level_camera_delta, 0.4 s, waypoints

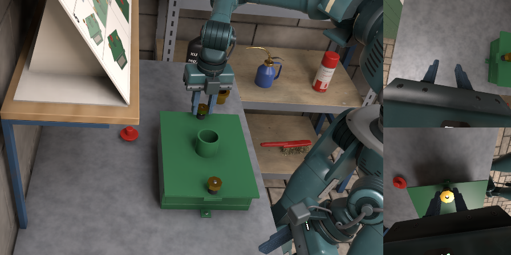R 124 701 890, 0 100 0, 98 0 22, 29. L 227 665 443, -53 85 -1, -2 0 100, 40. Base. Camera 819, 9 65 75, 99 -14 0

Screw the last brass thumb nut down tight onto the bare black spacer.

R500500500500500500516 L500500500
